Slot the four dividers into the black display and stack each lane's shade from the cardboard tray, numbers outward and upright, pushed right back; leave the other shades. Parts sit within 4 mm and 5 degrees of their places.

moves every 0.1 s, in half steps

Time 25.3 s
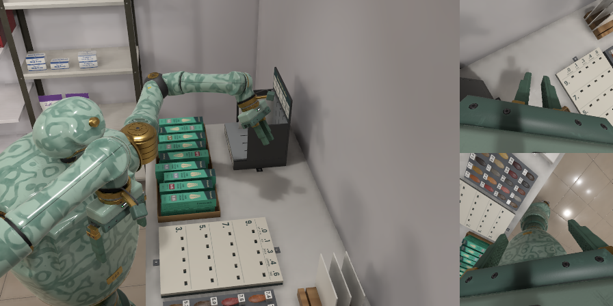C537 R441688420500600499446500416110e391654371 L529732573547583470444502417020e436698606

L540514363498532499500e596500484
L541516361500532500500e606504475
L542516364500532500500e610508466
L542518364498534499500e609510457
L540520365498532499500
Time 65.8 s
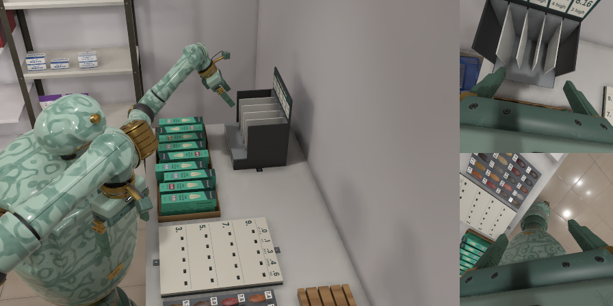C537 R442688425500600500449500414110e394654374 L496727638556582510515501401105e417727606

L528498468500506500500 B495504511
L533500464500506500500e518500503 B494505513
L535500460500506500500e523502502 B493505514
L537500461500506500500e518498503 B493505515
L539498455500508500500e520496504 B493506516
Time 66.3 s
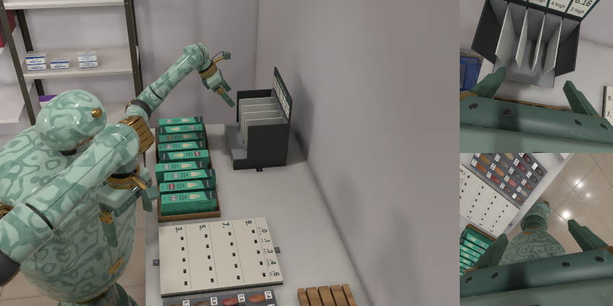C537 R443688432500600500453500412110e399654379 L496727638556582510515502401105e414727612

L541498450500508500500e524494505 B492506517
L545500451498508499500e524494505 B491506518
L546498447498508499500e530492505 B491507519
L547498445500508500500e530492505 B491507520
L550498444500508500500e528488506 B491507521
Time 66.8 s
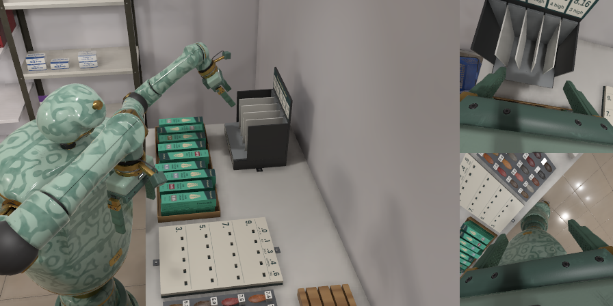C537 R445688442500600500459500409110e404654385 L497727638556582510515502401105e410725622

L551498441500510500500e534486507 B490507521
L552498439500510500500e538486506 B490508521
L552498439500510500500e538484506 B490508522
L554500438498510499500e538482506 B489508523
L556500434498510499500e543480506 B489508524
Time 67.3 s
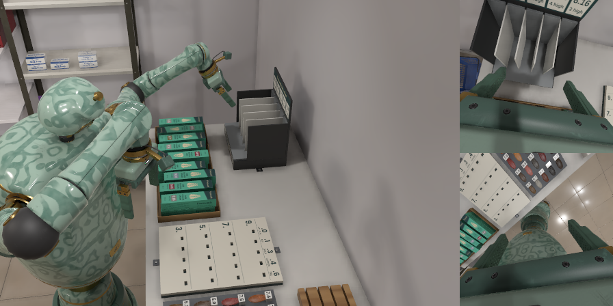C537 R446688454500600500467500405110e410654394 L497727637556582509514501401105e406720633

L555498436500510500500e547478506 B489508523
L558496433500510500500e550478504 B489509524
L557498432500510500500e552476503 B489508524
L558500433501510498500 B488508524
L557498430501510498500 B488509524
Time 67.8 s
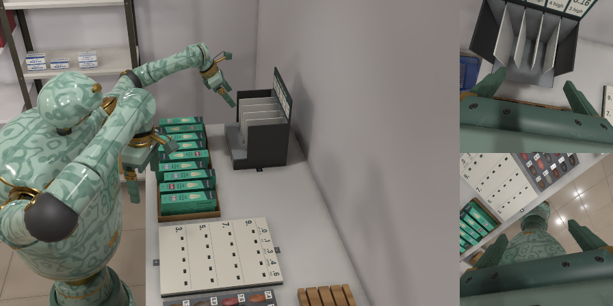C537 R446688467500600500476500403110e416654404 L497727637556583509514502401105e403713643

L557496432498510499500 B489509524
L558500435498510499500 B489508524
L559500431500510500500 B489508525
L555498431500510500500 B489509524
L556496434501510498500 B489509524
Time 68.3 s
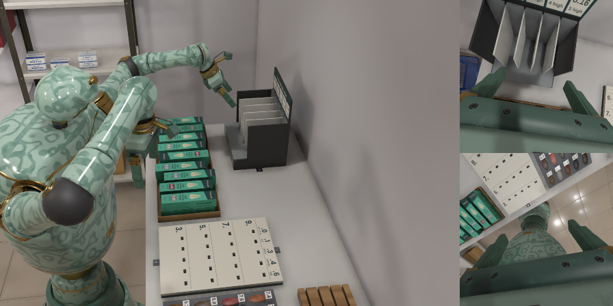C537 R445688480500600500485500401110e420654415 L498727636555583509514501401105e402703652

L556498434501510498500 B489508524
L555498436500510500500 B489508523
L553498435500510500500 B489508522
L552498439499510497500e555474481 B490507522
L551498441499508497500e553472480 B490507522
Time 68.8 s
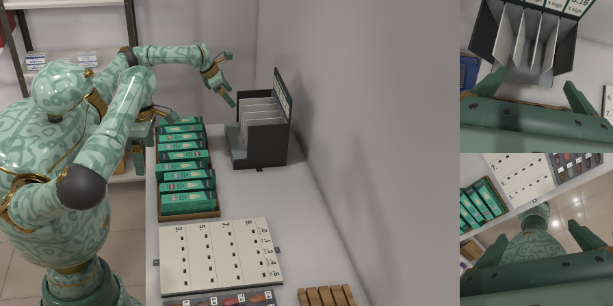C537 R442688492500600500494500400110e424654425 L498727636556583509513501401105e402696656

L549498442500508500500e552470477 B490507521
L546498443500508500500 B491507520
L544496447501508498500 B491507519
L546498447501508498500 B491507518
L540498451500508500500 B492506517
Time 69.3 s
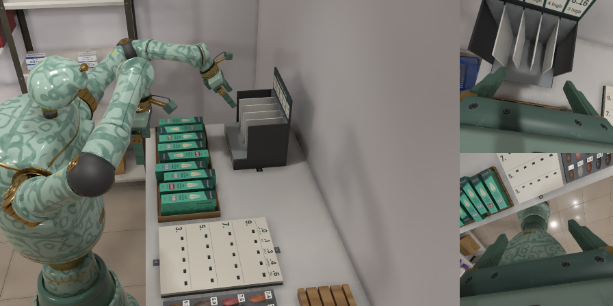C537 R439688503500600500502500400110e426654435 L498727636556582509514502401105e401689657

L540498453500508500500 B492506517
L537498454501506498500 B493506516
L534498457499506497500 B493505515
L532498461498506499500 B493505514
L528498466500506500500 B494505512
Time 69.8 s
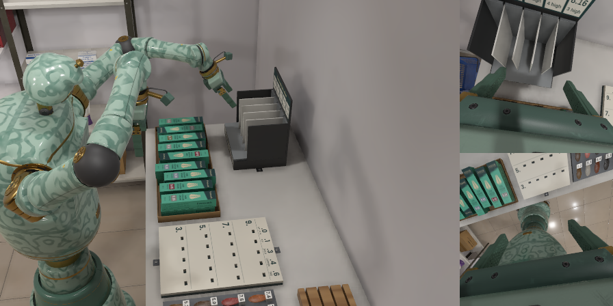C537 R437688510500600500507500400110e427654442 L498727636556582508513501401105e401687657

L528500468 B495504511
L524500471501504498500 B496503510
L521498474501504498500 B496503509
L517498479500504500500e518492486 B496503508
L513498484e513492488 B497502507
